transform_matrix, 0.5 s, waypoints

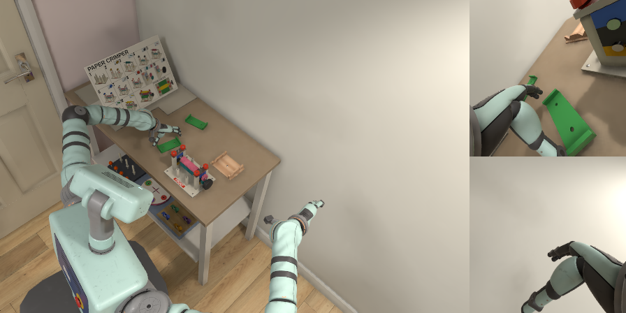R 648 -238 313, 47 7 -88, 87 13 48, 81, tips 13 -10 103, 18 89 104, 3 90 105. L 540 500 26, 0 0 -100, -100 5 0, 81, tips 13 26 94, 18 -105 94, 3 -105 95. Base. Camera 9 -529 1363, 43 46 -78, 80 -60 9
right matrix: -0.150 0.868 0.474 0.648 0.989 0.133 0.069 -0.238 -0.003 0.479 -0.878 0.313; gripper: 0.081; thumb: 0.013 -0.010 0.103; index: 0.018 0.089 0.104; middle: 0.003 0.090 0.105
left matrix: -0.050 -0.999 0.001 0.540 -0.999 0.050 0.000 0.500 0.000 -0.001 -1.000 0.026; gripper: 0.081; thumb: 0.013 0.026 0.094; index: 0.018 -0.105 0.094; middle: 0.003 -0.105 0.095
base: 0.000 0.000 0.000

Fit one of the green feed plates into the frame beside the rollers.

right matrix: -0.149 0.868 0.473 0.648 0.989 0.130 0.073 -0.239 0.002 0.479 -0.878 0.313
left matrix: -0.035 -0.999 0.002 0.540 -0.999 0.035 -0.005 0.500 0.005 -0.002 -1.000 0.012
